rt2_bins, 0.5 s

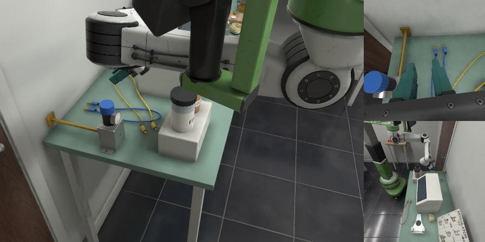R 904 -83 1055, 64 34 -69, 47 -88 0, 28. Base. Camera 267 531 1644, 39 -64 -67, -83 -56 4

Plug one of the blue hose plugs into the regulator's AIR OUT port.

0 166 144 59 127 131 131 178 128 128 128
